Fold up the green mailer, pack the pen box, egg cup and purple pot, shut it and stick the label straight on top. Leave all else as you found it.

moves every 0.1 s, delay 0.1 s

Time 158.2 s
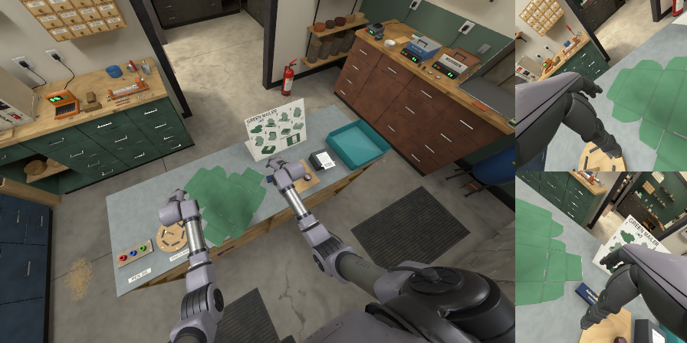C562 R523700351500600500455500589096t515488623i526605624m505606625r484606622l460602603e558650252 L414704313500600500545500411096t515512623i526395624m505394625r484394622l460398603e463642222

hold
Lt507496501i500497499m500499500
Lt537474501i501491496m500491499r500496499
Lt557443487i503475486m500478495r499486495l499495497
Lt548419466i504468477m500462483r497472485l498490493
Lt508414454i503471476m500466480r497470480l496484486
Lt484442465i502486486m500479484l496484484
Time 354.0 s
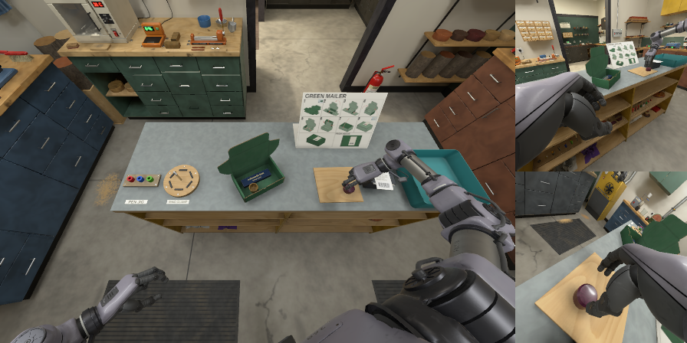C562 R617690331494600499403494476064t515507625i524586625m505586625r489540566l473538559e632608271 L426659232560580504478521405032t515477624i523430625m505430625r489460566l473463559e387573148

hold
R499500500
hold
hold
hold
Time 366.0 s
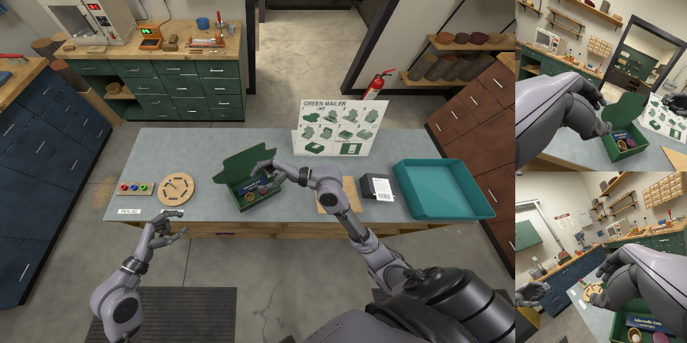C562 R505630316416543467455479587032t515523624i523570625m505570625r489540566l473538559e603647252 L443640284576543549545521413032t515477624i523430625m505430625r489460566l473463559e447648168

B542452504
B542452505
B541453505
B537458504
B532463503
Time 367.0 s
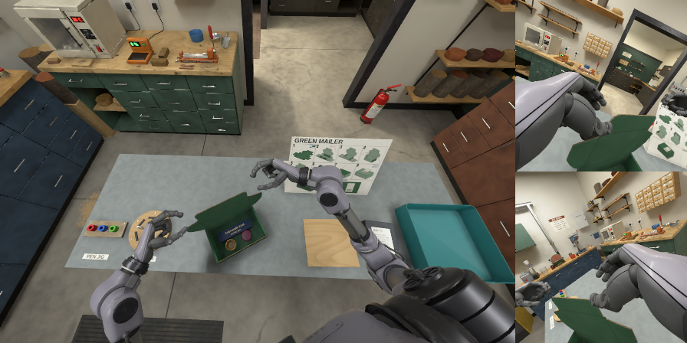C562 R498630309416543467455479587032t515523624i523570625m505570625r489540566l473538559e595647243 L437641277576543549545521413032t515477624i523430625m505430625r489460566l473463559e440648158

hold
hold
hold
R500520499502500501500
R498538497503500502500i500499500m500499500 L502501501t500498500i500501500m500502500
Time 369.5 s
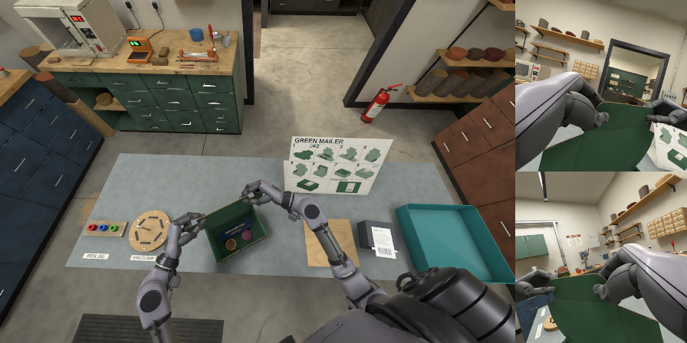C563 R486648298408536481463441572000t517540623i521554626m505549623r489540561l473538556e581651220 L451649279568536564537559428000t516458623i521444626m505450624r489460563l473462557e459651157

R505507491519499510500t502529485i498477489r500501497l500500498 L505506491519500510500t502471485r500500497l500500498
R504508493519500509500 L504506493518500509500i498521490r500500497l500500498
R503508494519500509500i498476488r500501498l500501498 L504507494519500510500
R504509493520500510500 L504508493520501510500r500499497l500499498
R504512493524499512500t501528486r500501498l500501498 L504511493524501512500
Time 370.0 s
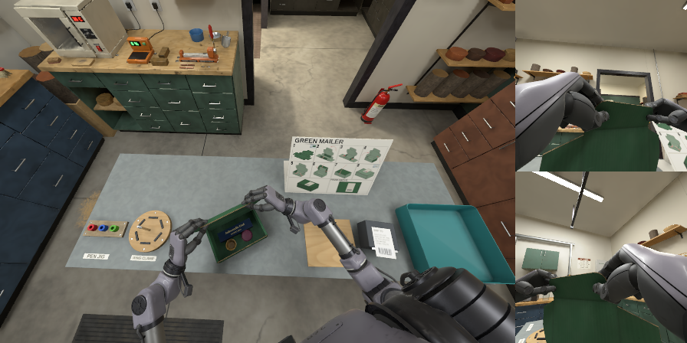C563 R488650294403523492476414545000t517541623i521555626m505549623r488541557l473538553e589650226 L453650275562522575524586455000t517458623i521444626m505450625r489460559l473462554e450649154

R504515493528499514500 L504514493528500515500
R503517495528500514500 L503515494528500514500r500499499l500499498
R503518496525500513500t501527486r500501500l500501499 L502516496525500513500
R501518499521499511500 L500516499521501511500
R499517502517499509500 L499515502517501509500i499518492m500517490r500499499l500499499
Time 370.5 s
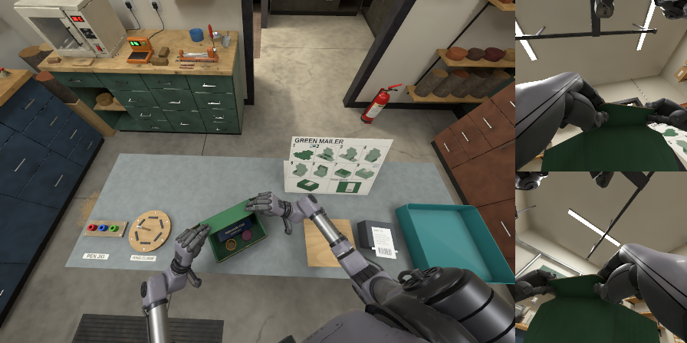C563 R489656291400500498500400500000t515541623i521553626m505552625r488543556l472540551e579652236 L454656273559500581500600500000t515459623i521446625m505448625r488458557l472461551e448652168

R498516505514499506500i498478489m500484491 L498515504513501507500
R498514505509499503500 L497513504509501505500
R499510503505499501500i498480490m500482490 L498509502505501503500i499515493m500520488
R501504500499499498500 L500503499498501500500
R502495498486499492500 L501493497485500494500
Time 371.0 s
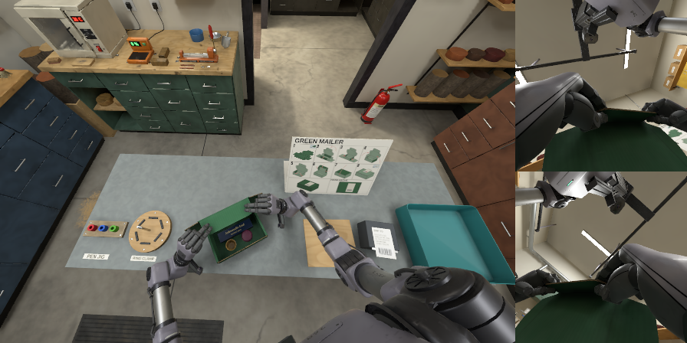C563 R488661293401490497510402481000t513540623i521551625m505554625r488543556l472540551e572653243 L453661275560490580491598519000t513460624i521449624m505446626r488457556l472460551e446653178

R502485498473499485500t504522490i499486494m500485493 L501483497472500487500t505476489i499510495m500516491
R501481500465499481500t501508497i500495498m500495498 L500479499465501482500t501491497i500503499m500505498
R499480504465500482500t499500500i500501500m500501501 L498479503466500482500t499500500i500499500m500499501
R498487504478501489500t499500500 L498485504479499488500t499500500
Rt499500499m500502500 L499493501492499495500t500500499m500498500
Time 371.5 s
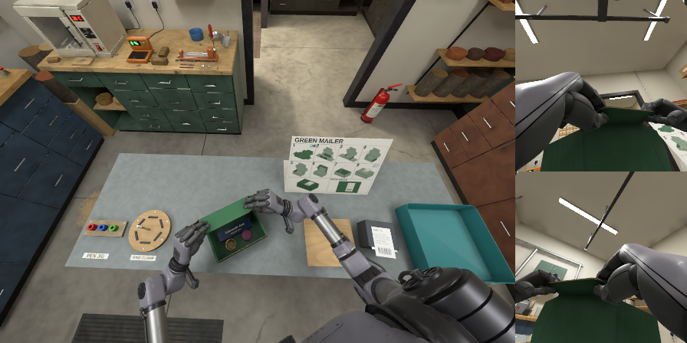C563 R488653294401515495484406530000t513538624i521553626m505553625r488543556l472540551e586651229 L453653275561515578515594470000t513462624i521446625m505446626r488457556l472460550e449650158

R500499500t500500499i500500499m500502499 Lt500500499i500500499
R502499500499500500500 L499499499
R512496501497500499500t500496500i500503499m500505500 L493497491498500499500t500503500i500497500m500495500
R523494503497500497500t501491501i501510499m500508500r500498504l500499504 L485495483496500499500t501508500i501491500m500491499r500502504l500502504
R530496505503498496500t501489501i501513500m500511501r500497507 L478495479498502505500t502511501i501487501m500489500r500501505l500501504
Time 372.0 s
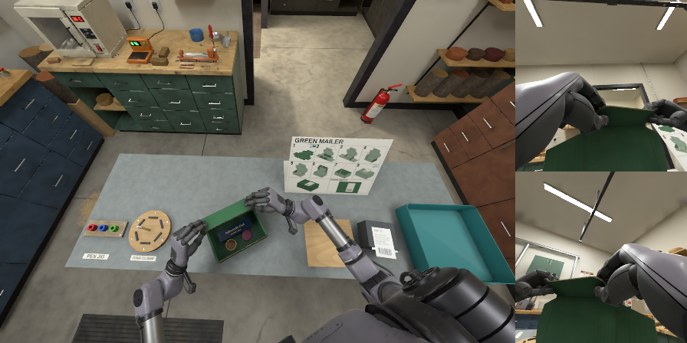C563 R492652294402518494481408535007t513535623i521556625m505558625r488543556l472540551e593648230 L450652273561518577518592465006t513464624i521444624m505442626r488457556l472460551e444648152

R530498509511496495500t501488501i501513501m500511501r500497507l500499505 L475497481502504512500t502511501i501487501m500489500r500501505l500501505
R520502512520494494500m500508501r500499505l500499504 L478502490507506519500t501508500m500492500r500501506l500501505
R512506512527493494500t501496500m500504499r500500503l500499504 L483507498511507524500
R506509512529493495500m500502499 L487509503513507526500r500501504l500501503
R505510512529492495500r500500501 L488510503513508527500i500499500
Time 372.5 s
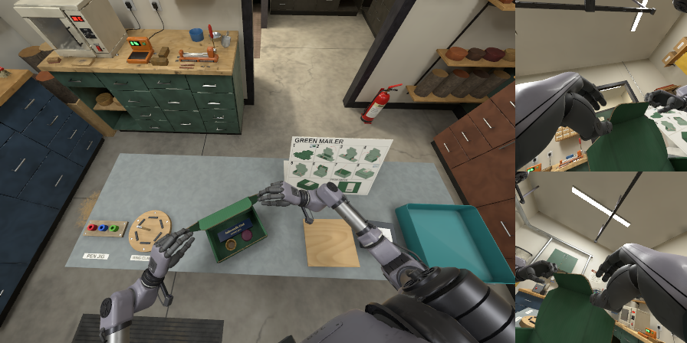C563 R503653300405530494470405502033t515522624i523571626m505571625r489540565l473538559e603643245 L439653266560530574485595474033t515477624i523429625m505429625r489460565l473462558e427642154

R504510511529492495500 L488510503512508527500
R504509511529492495500 L488510503512508527500
R504509511529492495500 L489510503513508527500
R504509511529493495500 L489510503513507527500
R504509510529493495500 L489509503512507526500
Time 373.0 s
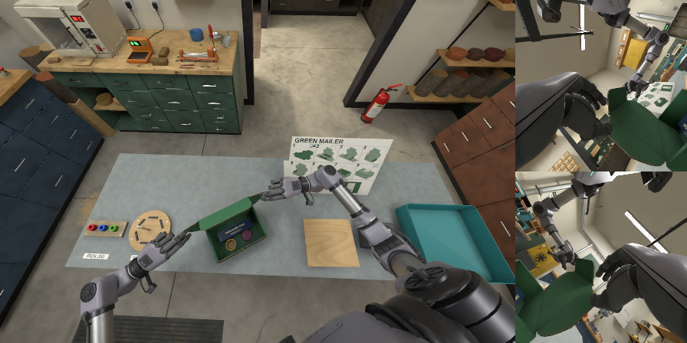C563 R506659306409541500466422447034t515522624i523571626m505572625r489540566l473538559e598642256 L433659268553541575437578502034t515478624i523429625m505429625r489460566l473463559e420642164

R505510509529493494500 L488509502512508526500
R505510510529493494500 L488510502513508527500
R505510511528492495500 L489510502512507527500
R505510510528492495500 L490510502512507526500
R504509509527493495500 L490509503512507524500
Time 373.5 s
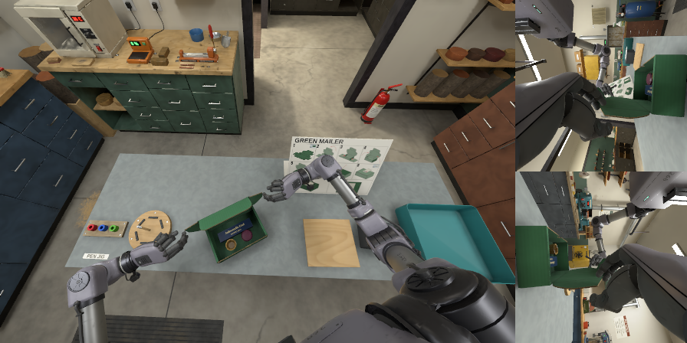C563 R509665312412546512471466411034t515522624i523571626m505572625r489540566l473538559e596642261 L426665269541546579410534527034t515478624i523429625m505429625r489460566l473463559e418641169

R502505506517496496500 L493505502507504515500
R500502502 L498502500502501505500
hold
L501500500
hold
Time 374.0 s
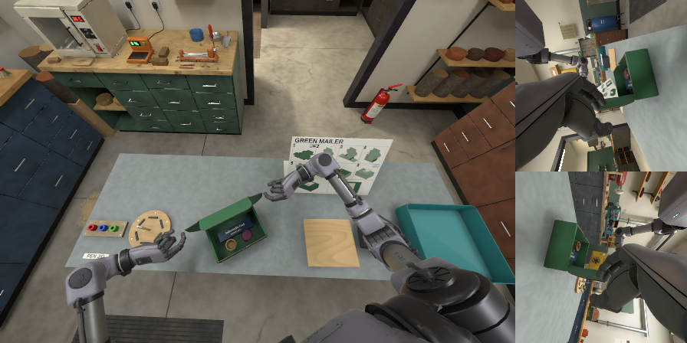C563 R509667314413547517474486404034t515522624i523571626m505572625r489540566l473538559e595642261 L423667270537546581407514534034t515478624i523429625m505429625r489460566l473463559e418642170

hold
R500500499
hold
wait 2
R492502495t500502501i500496500m500497501 L509502504t500497500i500504500m500503500
R483504490t500504501m500496501 L519504509t500496500i500505500m500505500
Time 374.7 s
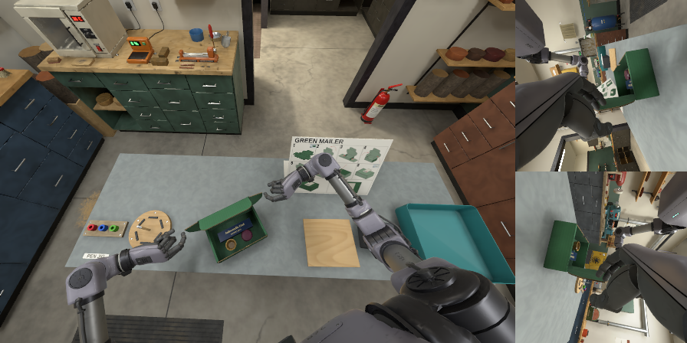C563 R509667314413547517474486404034t515522624i523571626m505572625r489540566l473538559e594643260 L424667270537546581407514534034t515478624i523429625m505429625r489460566l473463559e419642170

R480504488500499500500t500505500m500495500 L522504510t500496500
R480504488t500508498i500495499m500496498 L521504510t500497500m500502500
R485502491t500502500i500498500m500498500 L516503507t501487497i499507498m500506498r500499498l500499498
R490501494t500503500i500496500m500496500 L511501505t502475492i499513496m500512495r500500497l500500497
R495500497i500496500 L506500502t504469487i499517494m500516493r500500497
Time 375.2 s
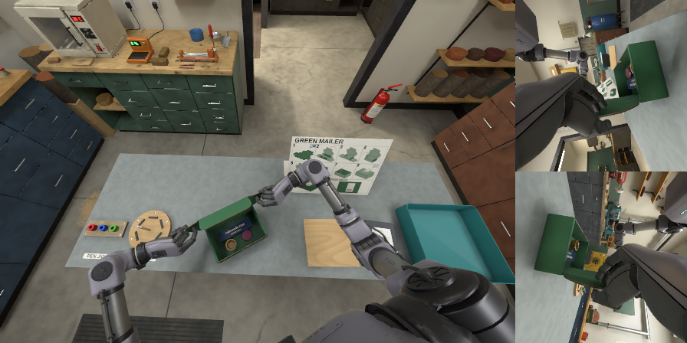C563 R499669308413547516475486404021t515529624i522565625m505566625r489540566l473538559e584648255 L434669275537546581407514534015t515467623i522438624m505436624r489460565l473462558e429648175

Rt500499500i500495500m500495500 Lt503477490i499511496r500500497l500500498
Ri500495500m500495500 Li499508497m500515493r500500497l500500498
Rt500499500i500495500m500495500 Lt502481491i499509497m500515493r500500497l500500498
Ri500495500m500495500 L499500501500500500500t503480491i499510497m500516494r500500497l500500498
Ri500495500m500495500 Li499511497r500499497l500499498
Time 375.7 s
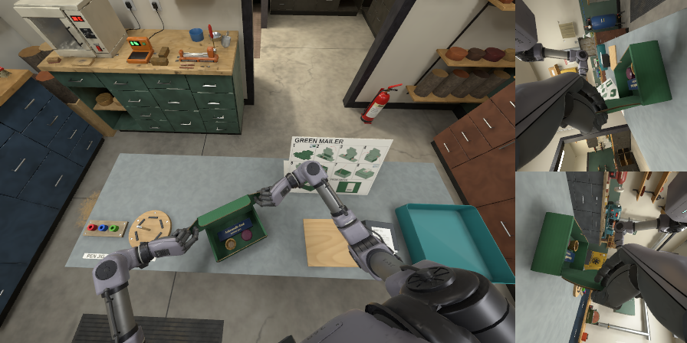C563 R499669308413547516475486404015t515528624i521557625m505558625r489540566l473538559e584648255 L435669275537546580407514535001t515458620i521445622m505439623r489460560l473463555e429648175

Ri499495500m500495500 Lt503478490i499512496m500516493l500499498
R500500499500502500500t501507499i500497499m500498499 L501500499499498500500t503477489i499513495m500517492r500499498l500499498
R500501494500510500500t502521494i499492496m500492495r500500498l500500498 L505501495499490500500
R501501489500518500500t504532487i499487493m500487491r500500497 L510501491500481500500t504475488r500499499l500499499
R502501484500520500500t504531486i499488493m500483489r500500497l500500497 L513501488500479500500
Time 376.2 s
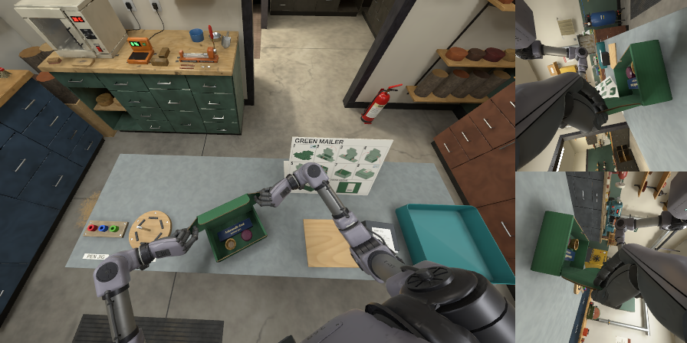C563 R499669307415547524466486407003t515534623i521549623m505556625r489540565l473538558e588648247 L436669275530547583404514526000t515459621i521447623m505442624r488458557l473461552e433648167

R502501484500519500500t504527488i499487494m500481489r500500497 L513501489500480500500
R501501485500516501500r500500497l500500498 L513501491501484500500i499514494m500516492r500499499l500499499
R500501485500513501500m500480489r500500497l500500498 L513501491501487500500
R498502484500511500500t505528488i499486494r500501497l500500498 L514502492500490500500
R496502484500509500500 L515502494500492499500
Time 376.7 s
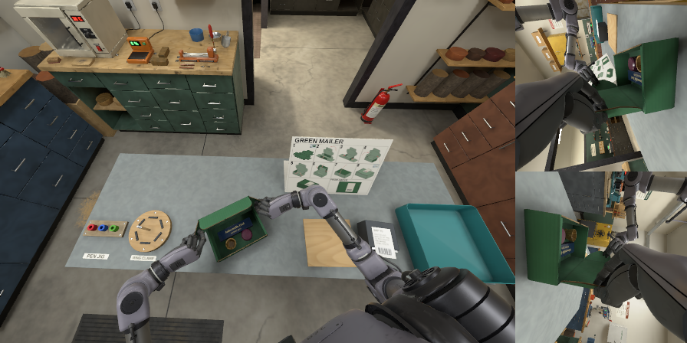C563 R499669299426546548440486421000t514536623i520548623m505553624r489540560l473538555e591649226 L442669270503546589401514496000t515458622i521447624m505443624r488457555l472460551e449649153

R495502485499506500500t505529487i499485493m500483491r500501498l500501498 L516503495499494498500
R493503485497505500500 L516503497498495498500
R491503487497504500500 L516503499498495498500
R491504488497504500500t505528487i499483491m500485491r500501499l500501499 L515503500498496497500t504476488i499515493m500513494
R494504491497502501500 L511504499500498497500
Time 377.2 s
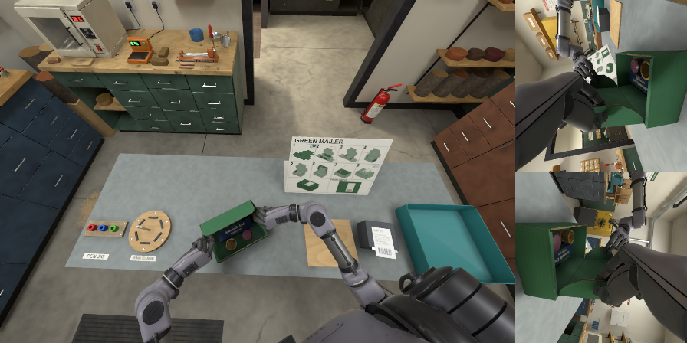C563 R496670292431548555432484429000t515538623i521549625m505550624r488541557l473539552e581650212 L450670268494548587403516485000t516457621i521446625m505445623r488457555l472460551e467650153

R497504494498501503500 L506504498501499498500i499517491m500511494
R501507493499502503500i499481490m500487492r500501499l500501499 L505507495502498498500
R503511490500503504500 L507510492503497497500
R504514488499503505500 L506513489503497496500
R505515490499503506500 L506514489504497496500
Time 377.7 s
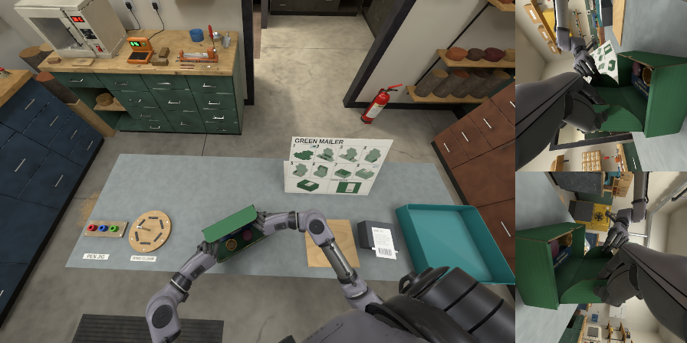C563 R497673287432545558429479433000t514538623i521549625m505550624r488543556l472540551e583647205 L453673265492545589404521480000t515457621i521445624m505446624r488457555l472460551e470647147

R505515491499502506500 L504515490505497496500
R506516492500503506500t506526488 L504516491505497496500
R505515493500504507500 L503515492505497496500
R505514495499504506500 L501513493505496497500t505478489i499518491m500513493
R503510498499503504500 L500509496503497498500
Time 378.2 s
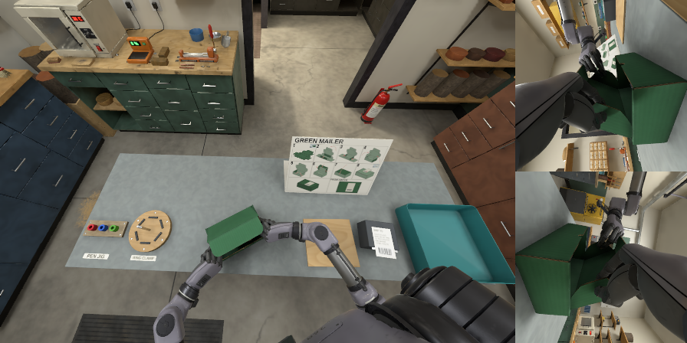C563 R499680283432536563427471438000t512538622i521548624m505551624r488543556l472540551e590644203 L455680260488537592407529476000t514456621i521445624m505444624r488457555l472460551e468644140

hold
hold
Rt509526488m500484490 Lt507478490
Rt507520492i499486493m500488493
R501501501t502507498i500495498m500496498
Rt500499500i500501500m500500501
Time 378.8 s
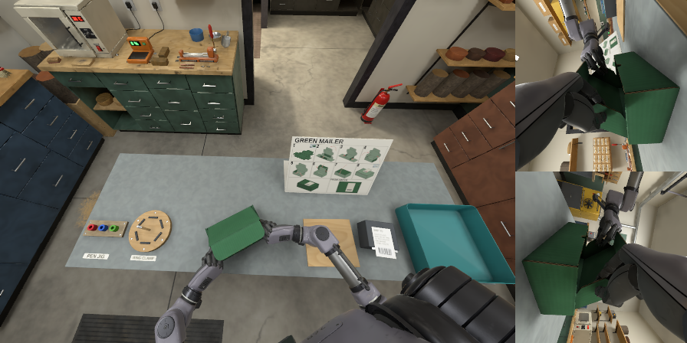C563 R500682283432535565426469440000t512538622i520548624m505552625r488543556l472540551e591644203 L455682259486535593408531475000t513457621i521446624m505444624r488457555l472460551e468644139

R502501502m500501500
Ri500501500
Rt500499500m500500499
R501501499t500497500i500502499m500501499
R505502493t501492501i501511501m500508499r500499503l500499502 Lt508478489
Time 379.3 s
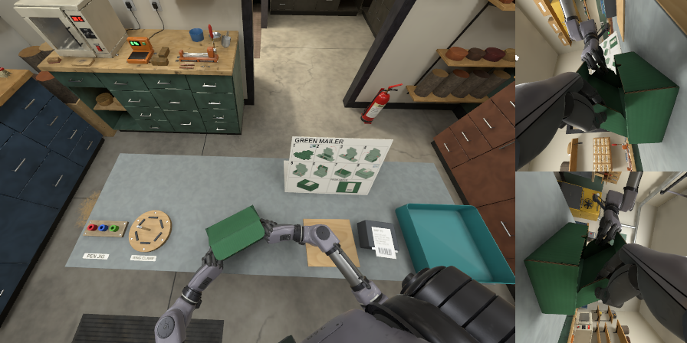C563 R501682283432535564427469440002t511536622i521551625m505555626r488543556l472540551e592644203 L455682259486535593408530475000t513457621i521446624m505444624r488457555l472460551e468644139

R509503484t502490501i502517500m500513499r500499505l501498505
R514503475t503492501i501512500m500510500r500499505l501497506
R517504470t502497501m500504501r500499505l500499505
R517503476r500499505l500500503
R517500488t501502501i500500501r500499504l500500502
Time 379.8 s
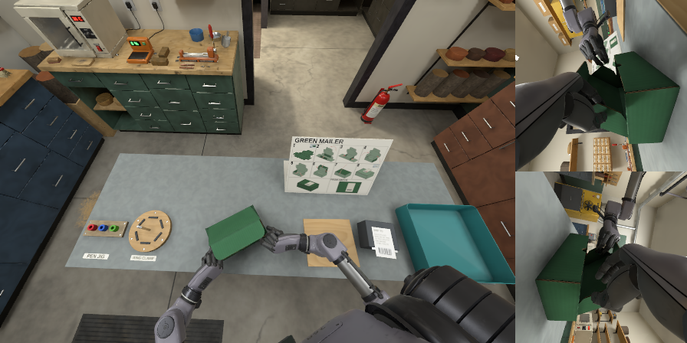C563 R507684272432536564426469440026t514526624i522566625m505567625r489541562l473538557e600636197 L455681260486535593408531475000t514457621i521446624m505444624r488457555l472460551e468644140

R523498501
R529496509499500499500t501498500i500503500m500502500
R524495510494499495500t500494500i501506500m500506500l500500501
R512494507490499492500t500491500i501509500m500509500
R505493506488500490500t500490500i501510500m500510500
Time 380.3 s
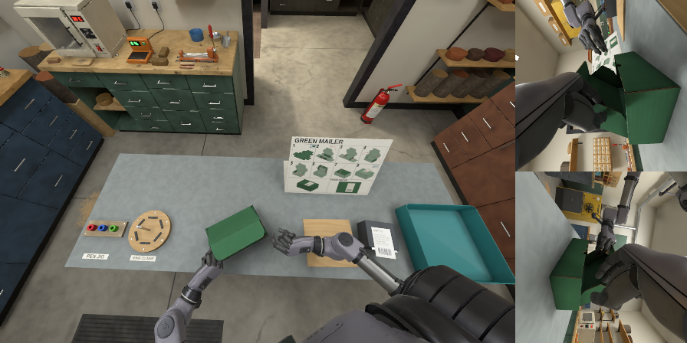C563 R519682273434543561425469441033t515523625i523571625m505571625r489540565l473538559e617628207 L455681260487535593408531475000t514457621i521446624m505444624r488457555l472460551e468644139

R506492507486501489500t500489500i501510500m500511500
R508490510481502487500t500489500i501511500m500511500 Lt509478489i499518491m500515492
R508488513475503485500t500489500i501511500m500511500
R505486514471506486500t500489500i501511500m500511500
R501487513469509490500t500489500i501510500m500510500
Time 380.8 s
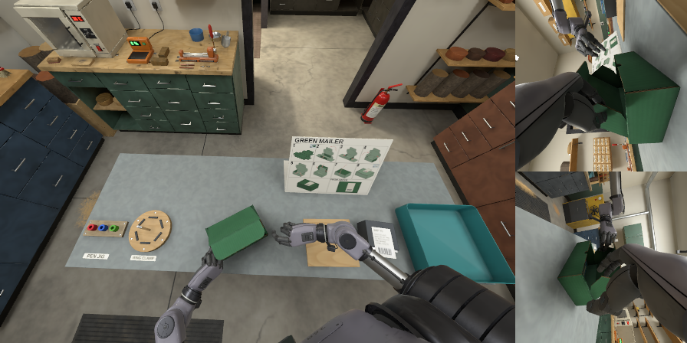C563 R523678278449576540417469454067t515506625i524588626m505588626r489540565l473538560e619630214 L455681260486535593408531475000t514457621i521446624m505444624r488457555l472460551e468644140

R497488512469512494500t500489500i501510500m500510500
R494488511470515497500
R491489510470516499500
R490489509470517500500
R490489509471518500500
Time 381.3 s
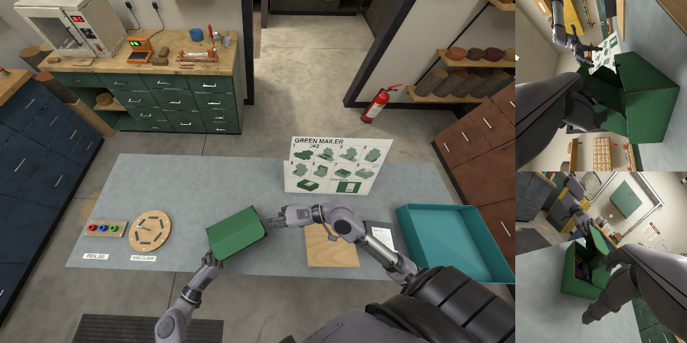C563 R521672283461592501408461498091t515494625i525600626m505600626r489540565l473538560e615635225 L455681260486535593408530475000t514457621i521446624m505444624r488457555l472460551e468644139

R491490508471517500500
R490490509471518501500
R491491509471518501500
R491492508471517501500
R491491509470517500500
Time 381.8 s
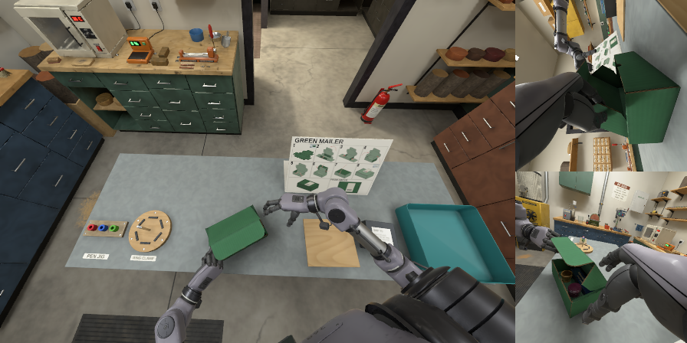C563 R516666286455582465416474547091t515494625i525600626m505600626r489540565l473538560e609640231 L455681260486535593408530475000t514457622i521446624m505444624r488457555l472460551e468644139

R491491509471518500500 Lt509478489i499519490
R491492508472518501500
R491492507471517501500
R492492506472516500500
R495495504482511500500
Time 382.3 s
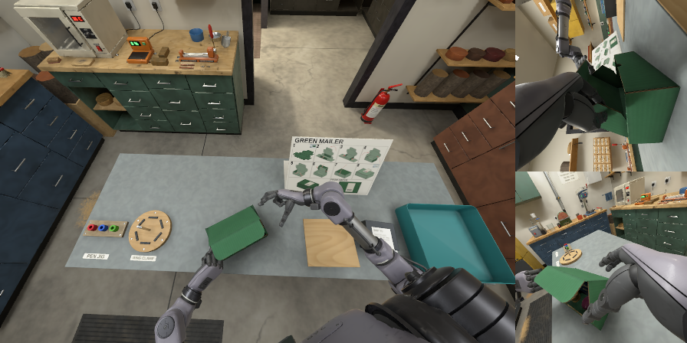C563 R510660290439555443437509577091t515494625i525600626m505600626r489540565l473538560e604643233 L455681260486535593408530475000t515457622i521446624m505444624r488457555l472460551e468644139

hold
R500500500499501500500
hold
Lt509479490
R494504497494504499500
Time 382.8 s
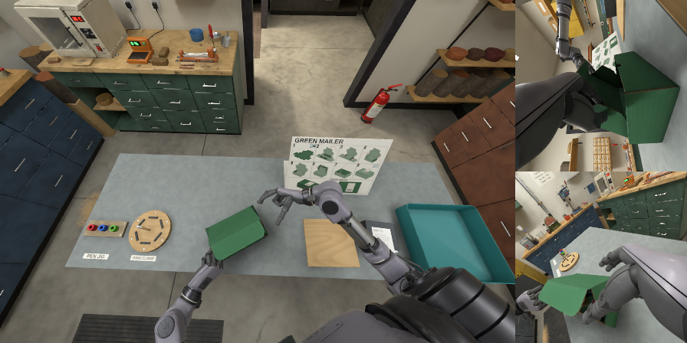C563 R509659290435549442442517580091t515494625i525600626m505600626r489540565l473538560e603643233 L455681260486535593408530475000t515457622i521446624m505444624r488457555l472460551e468644139

R487509494488508498500
R481512491485510498500
R480512490486510498500
R476511488490507498500
R473509486495504499500
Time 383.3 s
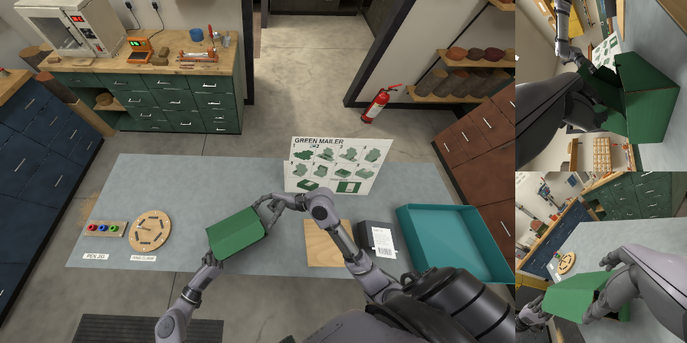C563 R500664286427538443456537582091t515494625i525600626m505600626r489540565l473538560e580651219 L455681260486535593408530475000t515457622i521446624m505444624r488457555l472460551e468644139

R482508489500502500500
R495508495504500502500 Lt508483492i499516492m500512494
R502505499504500502500 Lt503493498i499506498m500505498
L500501500t500501500i500499500m500500499
Lm500499500
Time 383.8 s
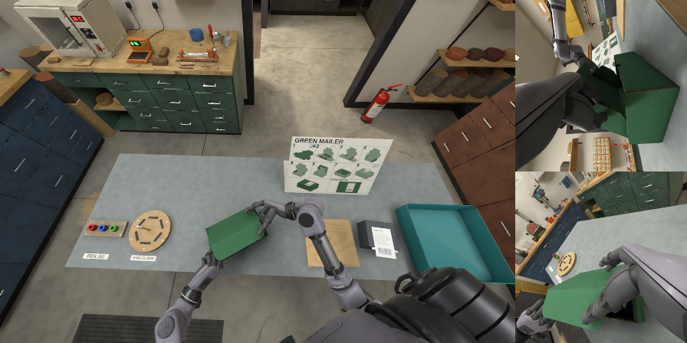C563 R494668283425538445457535583091t515494625i525600626m505600626r489540565l473538560e571651212 L455681260486535593408531475000t515458622i521446624m505443625r488457555l472460551e468644139

Li500499500
Lt501500500i500499500m500499500
Lt501501500i500497500m500498500
Lt501507500i501493500m500494500r500501503l500501502
Lt501512501i501491501m500493500r500501505l501502505
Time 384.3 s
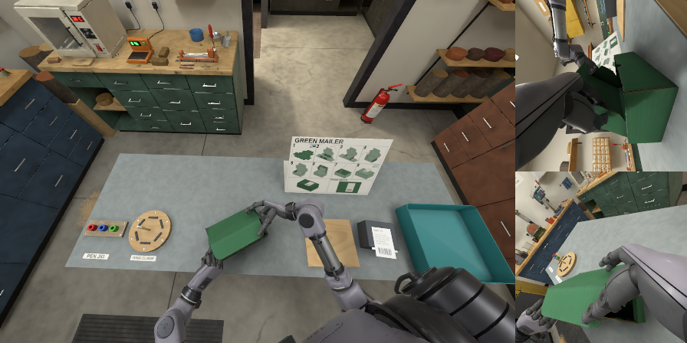C563 R494668283425538445457535583091t515494625i525600626m505600626r489540565l473538560e571651212 L455682259487535593408531475005t514461622i521443624m505440625r488457556l472460551e468644139

Lt501513502r500501505l501503506
Lt500507502i500496501r500501505l500501505
Rt500499499 Lt500501501r500501505l500500504
Li500499500r500501504
Rt499499499 Lr500501503
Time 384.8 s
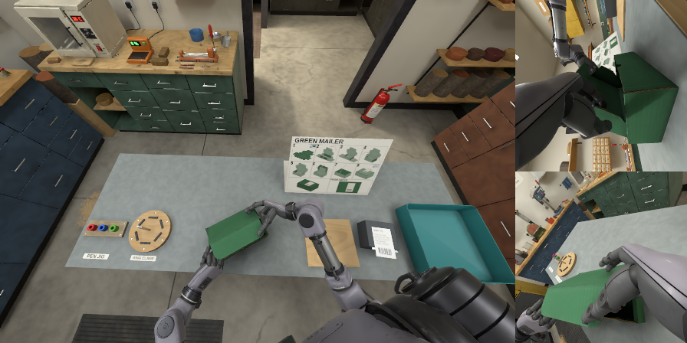C563 R494668283425538445457535583091t516494624i525600626m505600626r489540565l473538560e571651212 L455682259487535593408531475024t515473624i522434625m505434625r489459564l473462559e468644139

L499500500
hold
L500500499
L504502493
L508503485
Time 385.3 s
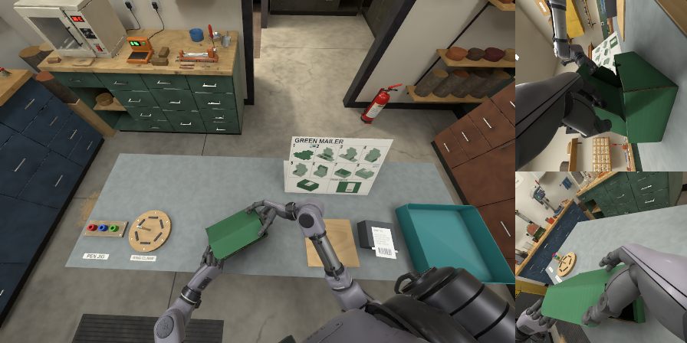C563 R494668283425538445457535583092t515493624i525600626m505600626r489540565l473538560e571651212 L455682259487535593408531475024t515473624i522434625m505434625r489460566l473462559e468643138

Rt499501501 L512504476
L515504469
L511503471
L502501479
L488498481
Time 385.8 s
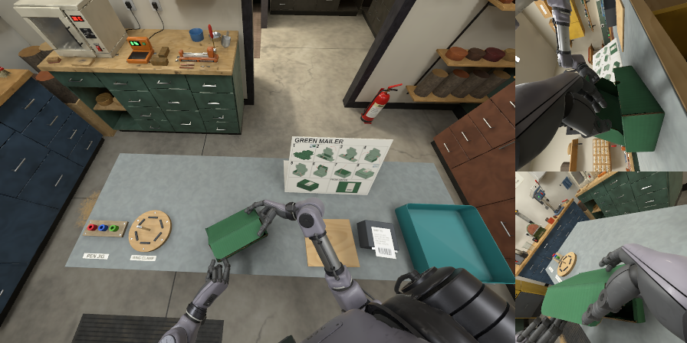C563 R494668282425538445457535583092t515493625i525600626m505600626r489540565l473538560e571651212 L461684246487536592408531475024t515473624i522434625m505434625r489460566l473462559e467635127

L476496481499500499500t500498500i500501500m500500501
L473495489490501495500t500495500i500505500m500504501
L476493500479502491500t500495500
L479492506475502489500t500495500i500505500m500506500
Rt499501499 L478492508474501489500t500495500i500505500m500506500
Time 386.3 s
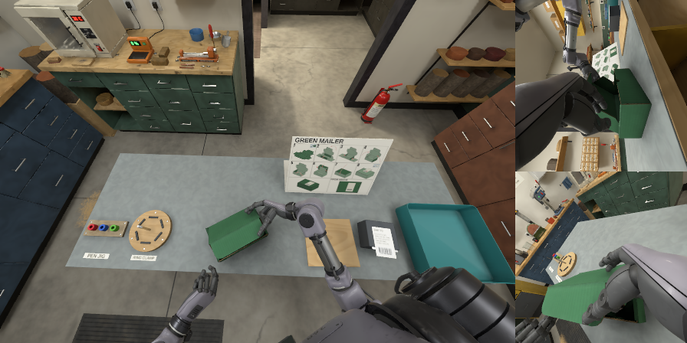C563 R494668283425538445457535583092t515493625i525600626m505600626r489540565l473538560e571651212 L449681240493555583411534471015t515468624i522438625m505438626r489460566l473462559e446629122

L476494512474502487500t500496500i500505500m500506500
L475496518476503485500t500495500i499505500m500506500
L473500529480504483500t500495500i499505500m500506500
L473503539484505481500t500495500i499506500m500505500
L474504545487505479500i500503500m500502499
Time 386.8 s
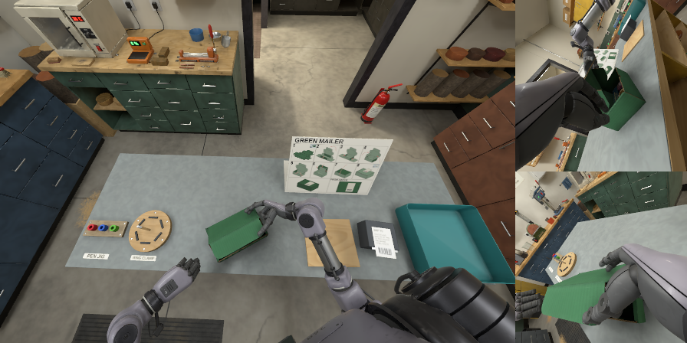C563 R494668282425538445457535583091t515494624i525600626m505600626r489540565l473538560e571651212 L436681249518583552419543460000t515461625i521446626m505447626r489460566l473462559e430640145

L475503543490504480500t500491497i500506498m500505497r500500499
Rt500500501 L485501527494503488500t502480492i499511495m500510495r500500497l500500498
R500501500 L495501510t503475488i499514494m500512494
L500501500499500499500t502484494i499509497m500506497r500500497l500500497
Lt501494498i500504498m500501499r500500497
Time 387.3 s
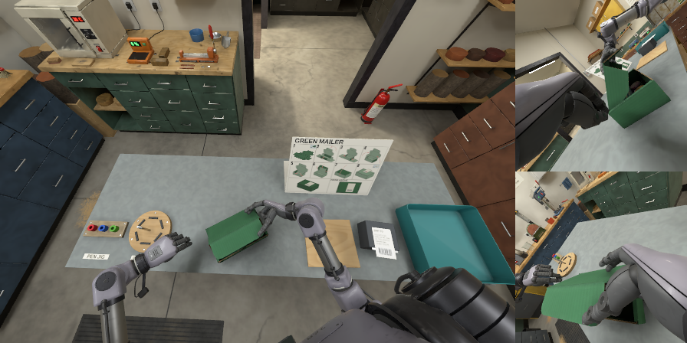C563 R494668283425538445457535583092t515493624i525600626m505600626r489540565l473538560e571652212 L429682264541582540428556458000t515456623i521448626m505452624r489460563l473462557e427646166

Rt500501500 Lt500499499i500502499m500499500r500500497l500500498
Lm500499500r500500497l500500498
L500501502r500499498l500499498
L496506519499500493500m500501500r500499500l500499499
L493512540497500485500
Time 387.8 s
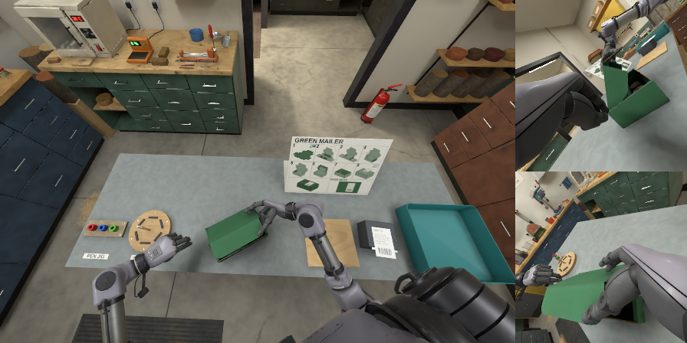C563 R494668282425538445457535583092t515493624i525600626m505600626r489540565l473538560e571651212 L429683265542582539429557458000t515458624i521448626m505450624r488459559l473462554e427646171

L500515551497501483500l500500501
Rt499500500 L512518548499503485500
L525519541499504488500
L533516536499504492500
L540513530500504496500
